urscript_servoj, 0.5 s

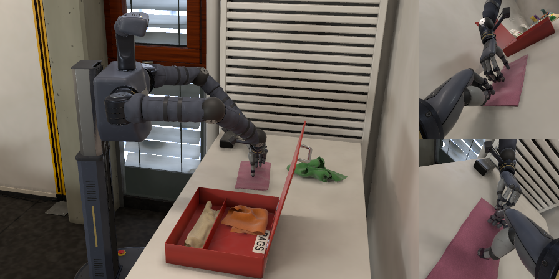R joints 94 6 -132 67 -19 29 109, 568 53 826, 0 3 -100, 8 100 3, 70, tips 15 5 124, 21 89 126, 4 89 125, -13 90 122, -27 92 108. L joints 80 46 -124 75 30 41 48, 579 168 828, 20 -55 -81, -35 73 -59, 0, tips 14 -56 119, 22 -52 125, 3 -47 124, -13 -51 121, -28 -53 110. Torso joints 683. Base. Camera 482 -1882 1747, -5 92 -38, 100 6 0
servoj([1.6403, 0.1114, -2.3093, 1.1718, -0.3359, 0.4975, 1.8966]) # right
rq_move(70) # right
set_thumb([0.015, 0.005, 0.124]) # right
set_index([0.021, 0.089, 0.126]) # right
set_middle([0.004, 0.089, 0.125]) # right
set_ring([-0.013, 0.090, 0.122]) # right
set_little([-0.027, 0.092, 0.108]) # right
servoj([1.3889, 0.8102, -2.1624, 1.3014, 0.5175, 0.7179, 0.8320]) # left
rq_move(255) # left
set_thumb([0.014, -0.056, 0.119]) # left
set_index([0.022, -0.052, 0.125]) # left
set_middle([0.003, -0.047, 0.124]) # left
set_ring([-0.013, -0.051, 0.121]) # left
set_little([-0.028, -0.053, 0.110]) # left
set_torso([0.683])
set_base([0.000, 0.000, 0.0000])

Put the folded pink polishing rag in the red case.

servoj([1.6419, 0.1112, -2.3099, 1.1764, -0.3355, 0.4924, 1.8978]) # right
rq_move(68) # right
set_thumb([0.015, 0.004, 0.125]) # right
set_index([0.021, 0.090, 0.126]) # right
set_middle([0.004, 0.090, 0.125]) # right
servoj([1.3889, 0.8120, -2.1625, 1.3042, 0.5178, 0.7159, 0.8301]) # left
set_thumb([0.020, -0.076, 0.106]) # left
set_index([0.019, -0.035, 0.116]) # left
set_middle([0.005, -0.041, 0.120]) # left
set_little([-0.027, -0.054, 0.110]) # left
set_base([0.000, 0.000, 0.0002])
